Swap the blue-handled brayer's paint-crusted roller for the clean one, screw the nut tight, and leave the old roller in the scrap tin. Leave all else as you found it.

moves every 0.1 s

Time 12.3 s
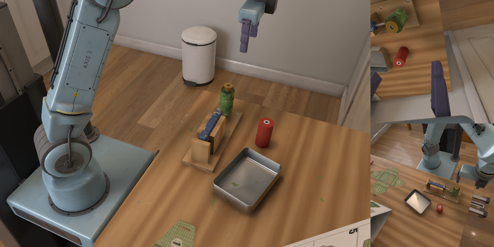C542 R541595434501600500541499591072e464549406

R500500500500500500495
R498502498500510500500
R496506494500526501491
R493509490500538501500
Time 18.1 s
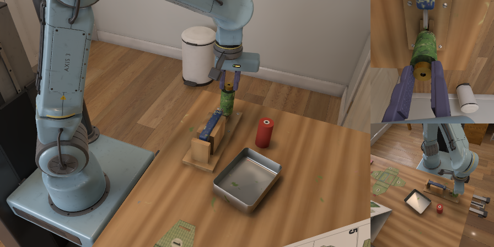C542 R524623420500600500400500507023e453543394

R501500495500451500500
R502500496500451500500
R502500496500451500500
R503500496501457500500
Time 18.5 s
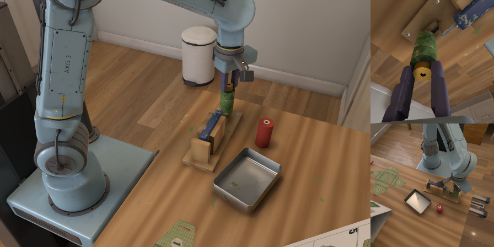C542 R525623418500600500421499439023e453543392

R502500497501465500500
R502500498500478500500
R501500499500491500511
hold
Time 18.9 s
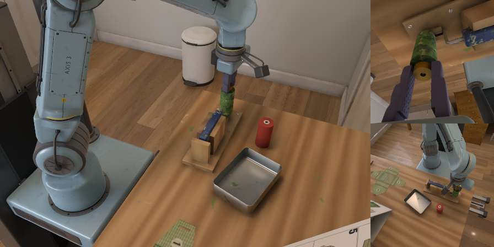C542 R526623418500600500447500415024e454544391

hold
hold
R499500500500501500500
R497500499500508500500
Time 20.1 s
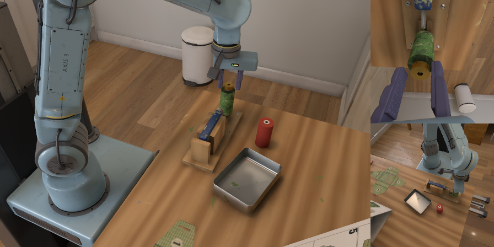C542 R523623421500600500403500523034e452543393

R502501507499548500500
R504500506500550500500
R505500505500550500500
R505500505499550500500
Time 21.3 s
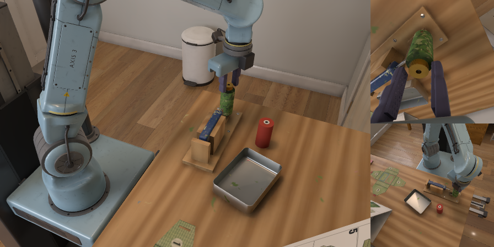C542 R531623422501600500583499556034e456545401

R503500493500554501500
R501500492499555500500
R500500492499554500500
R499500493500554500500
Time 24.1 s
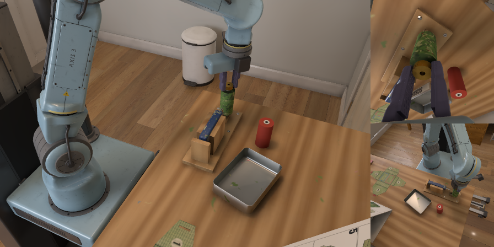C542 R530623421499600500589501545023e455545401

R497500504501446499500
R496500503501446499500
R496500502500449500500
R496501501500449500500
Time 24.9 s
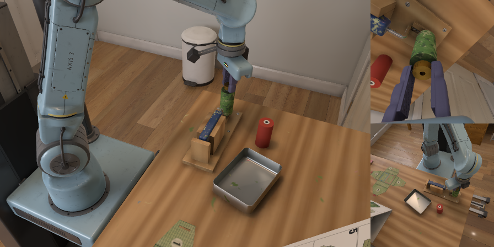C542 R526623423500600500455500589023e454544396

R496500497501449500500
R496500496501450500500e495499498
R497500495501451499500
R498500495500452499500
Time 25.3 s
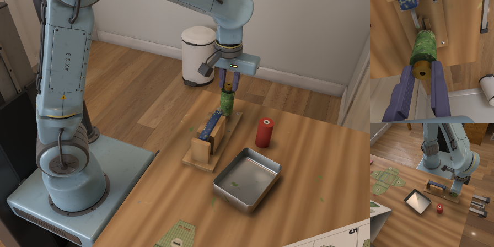C542 R524623421500600500406500534023e453544395

R500500495500451500500
R501500495500451500500
R501500495501451500500
R502500495501450499500
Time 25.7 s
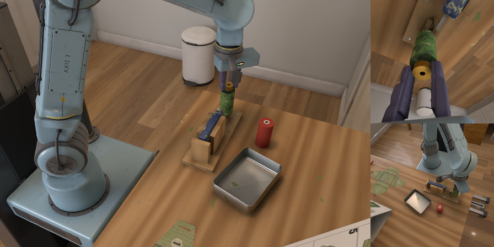C542 R524623419499600500407499462023e453544392

R503500495501452499500
R504500496501457500500
R504500497500465500500
R502500499500479499500
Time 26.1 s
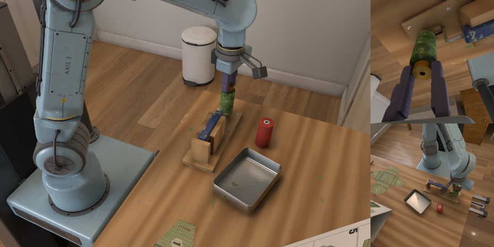C542 R525623417500600500444500417023e454544391

R501500500500492499511
hold
hold
hold
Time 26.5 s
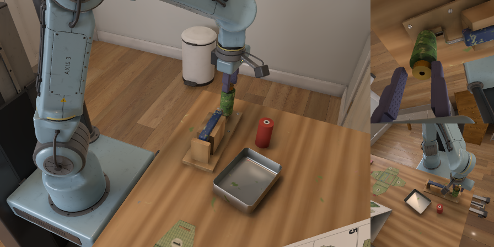C542 R526623417500600500447500415034e454544391

R500500500
R498500499500508500500
R496499498500518500500
R495499500500530500500
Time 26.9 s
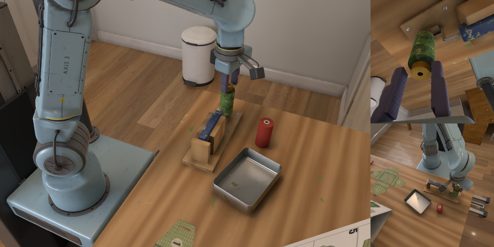C542 R525623417500600500432500427034e453543391

R495500503500541500500
R496500506500547500500
R497500507500547500500
R499500507499547500500
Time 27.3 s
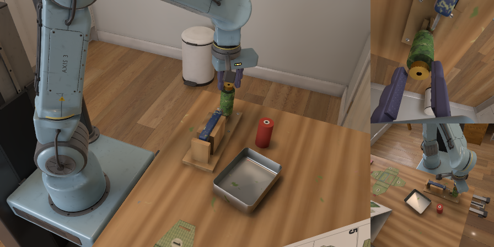C542 R523623419500600500401500487034e452543392

R500500506499548500500
R501500507499548500500
R502500507500548500500
R504500506500549500500
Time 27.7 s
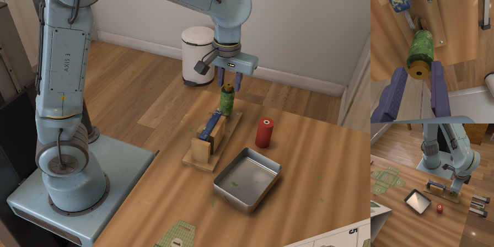C542 R524623422500600500417500556034e452543394

R505500505499550500500
R506500505499551500500
R506500504499550500500e503502509
R507500502500550500500e503502509
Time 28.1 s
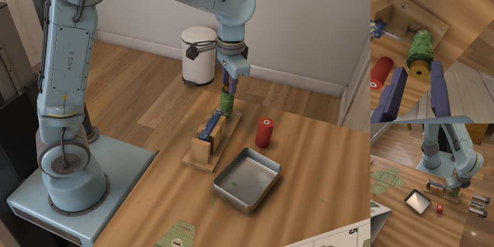C542 R526623424500600500479500598034e454544397

R508500501500551500500
R508501499499552500500
R507501498499553500500
R506500497500553499500
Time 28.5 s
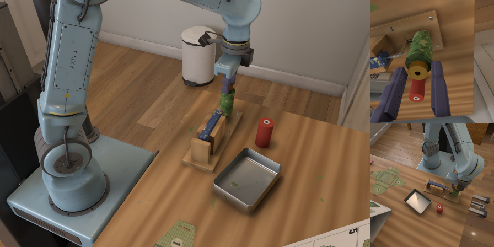C542 R529623424500600500554500584034e456545400

R506499495500554499500
R505500494500554500500
R504501493500555501500
R502500492499555500500
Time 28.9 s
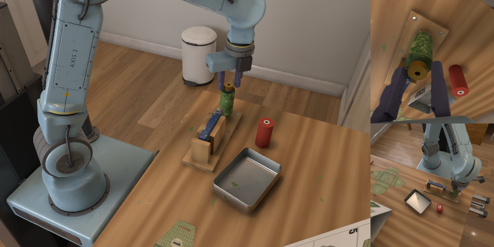C542 R531623421500600500598500518034e456546402

R500500492499555500500
R498500493500554500500
R497500493500554500500
R496500494499550500500e494499506
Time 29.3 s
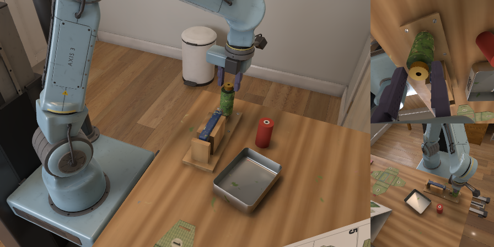C542 R530623418500600500581500441034e455545403

R496500495499542500500
R497500497500532500500
R498500498500518499500
hold
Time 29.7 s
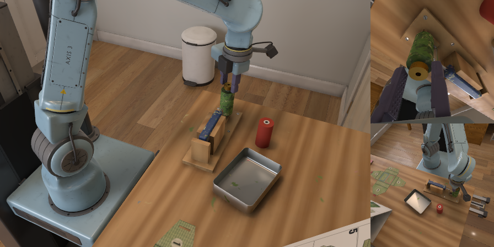C542 R529623417500600500552500414034e453545404

R500500500500500500500
hold
hold
R498501502500500500497
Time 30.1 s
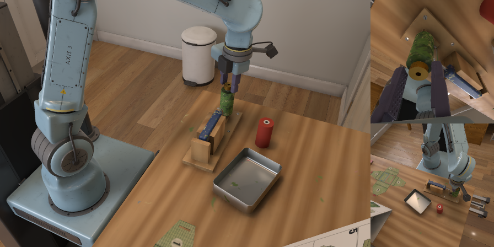C542 R529623417500600500552500414034e453545404

R497502504500500500466
hold
R499500501
hold
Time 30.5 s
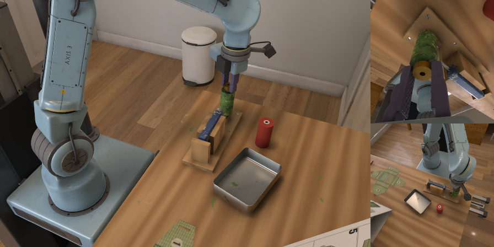C542 R529623418500600500552500415023e453545404

R500500501500498500500
R501500501500486500500
R502500502500472500500
R503500503500460500500
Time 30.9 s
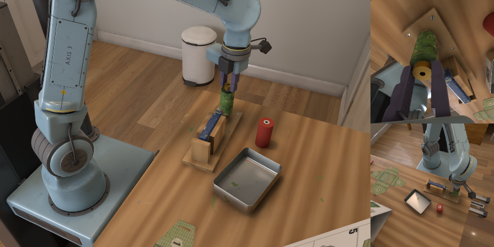C542 R529623418501600500574500433023e453545404

R503500504500452501500
R502500504500448501500
R501500504501447500500
R500500505501446500500
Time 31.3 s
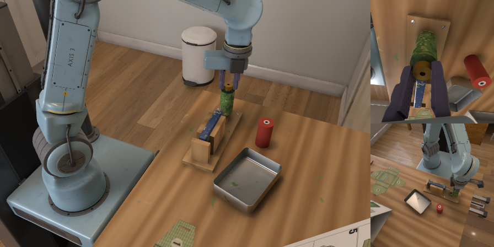C542 R530623420500600500600500505023e455545402

R500500505500447500500
R499500505500447500500
R498500504501446500500
R497500503501447499500
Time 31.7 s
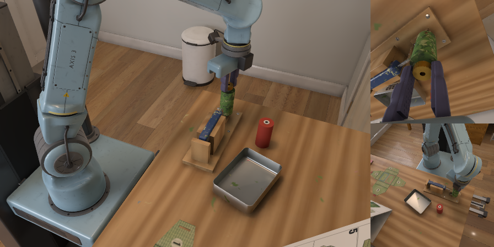C542 R529623422499600500565501576023e456545400

R496500502501448499500
R496500501501449499500
R495500501501448500500
R495500500500448500500
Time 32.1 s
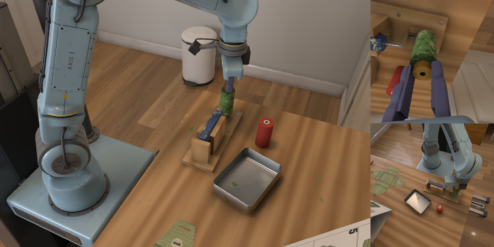C542 R527623423500600500494500600023e455544397

R495500499500449500500
R495500498501449500500
R496500497501449500500
R497500496501450500500
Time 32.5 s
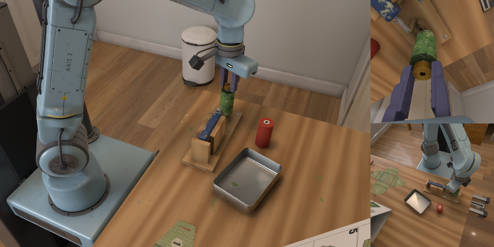C542 R525623422500600500426500567023e454544395

R498500496501451500500
R498500495500451499500e496499499
R499500495500451499500
R500500495500451500500
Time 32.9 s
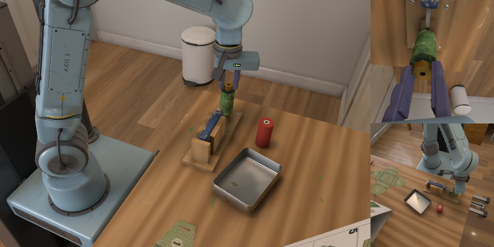C542 R524623420500600500400500500023e452543394

R501500495501451500500
R502500495501450500500
R503500495501451500500
R503500496500456500500
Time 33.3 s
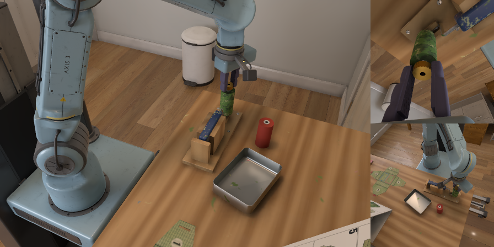C542 R525623418499600500426499433023e453544391

R503500497500464499500
R502500498501478499500
R501500499501491500511
R501500500500498500500
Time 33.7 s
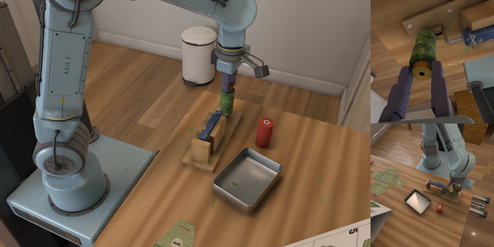C542 R525623417500600500447500415031e454544390

hold
hold
hold
R498500499500507500500
R495499498500517500500
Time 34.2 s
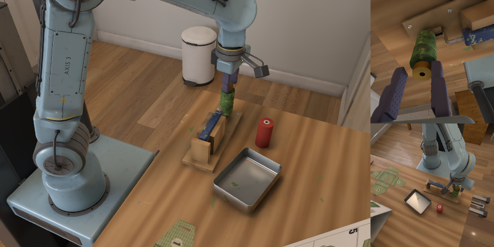C542 R525623417500600500444500417034e453544391

R494499500500529500500
R495500503500540500500
R497500505499546500500
R498499506499548500500
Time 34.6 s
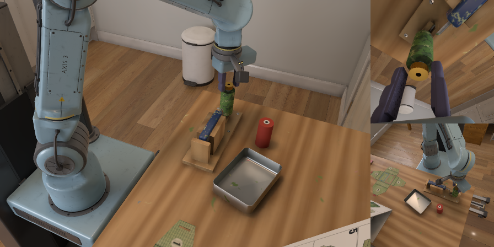C542 R523623418500600500409500459034e452543391

R498500507499548499500
R499500507500548499500
R501500507500547500500
R503500506500548500500
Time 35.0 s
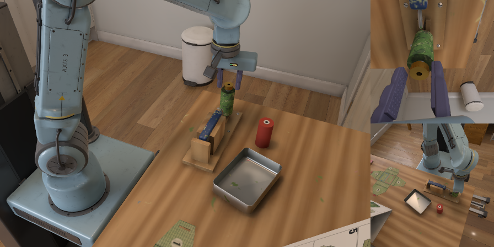C542 R523622421500600500405500530034e451543393

R504500506499549500500
R504500506499549500500
R506501505500550500500
R506500504500551500500
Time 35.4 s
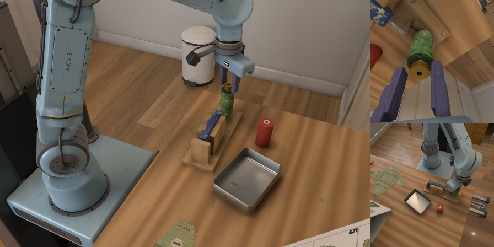C542 R525623423500600500450500587034e453544395

R507500502500551500500e504502510
R508500501499551500500
R508500500499552500500
R507501498500552500500
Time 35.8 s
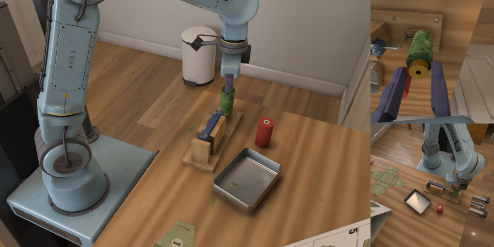C542 R528622424500600500526500597034e455545399

R506500496500552500500
R506500495500553500500
R505500494500555500500
R504500493499555500500
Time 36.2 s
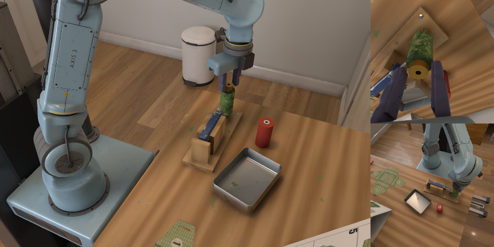C542 R531622422500600500587500549034e456545401

R502500492499555500500
R500501493500554500500
R499500492500554500500
R498500493499553500500
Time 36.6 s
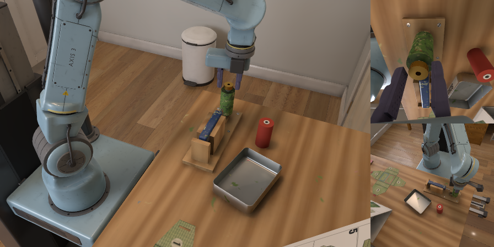C542 R531623419500600500595500469034e455545403

R496500494499551500500
R495500495500543500500
R496500496500534499500
R498500499500519499500
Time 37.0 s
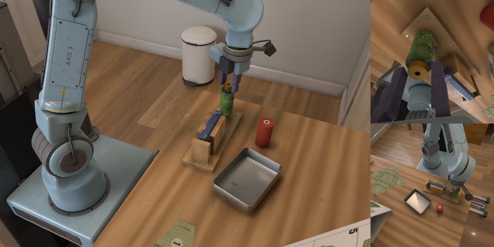C542 R529623416500600500556500417034e453545403

R500500500500506500500
hold
R500500500
R499500500500499500497
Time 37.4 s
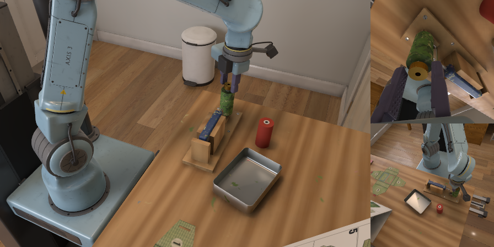C542 R529623416500600500552500414034e453545403

R498500502
R498501504500500500467
R498501504
hold
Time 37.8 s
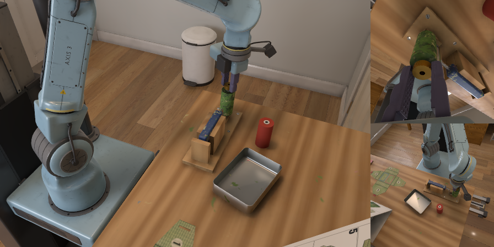C542 R529623417500600500552500414023e453545403

hold
R500500501500498500500
R501500501500486500500
R502501502500472500500
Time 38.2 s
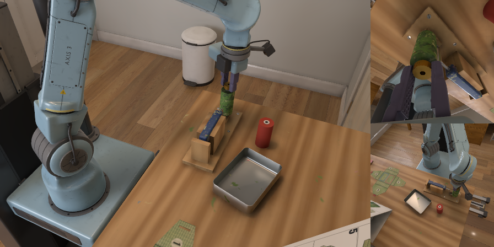C542 R529623418500600500559500420023e453545403

R503500503501460500500
R503500503501452501500
R502500504500448501500
R502500505500447500500
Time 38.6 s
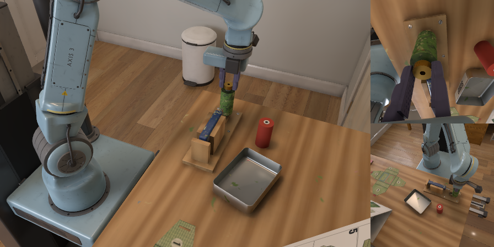C542 R530623419500600500597500474023e455545402

R501500505501446500500
R500500505501447500500e500500499
R498500504500446499500
R497500504500446499500
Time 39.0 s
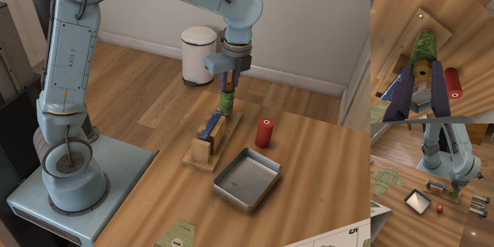C542 R529623422500600500585500552023e455545401

R497500503501446500500
R496500502501448500500
R495500502500448499500
R495501501500449499500
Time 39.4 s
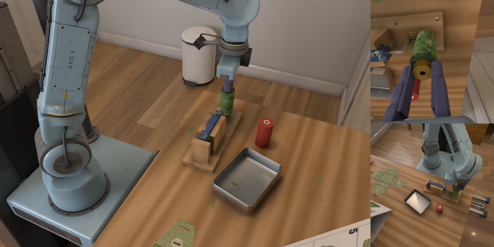C542 R528623423500600500522500598023e454545398

R495501500501449500500
R495500498501449501500
R495500497501449500500
R496500497501450500500
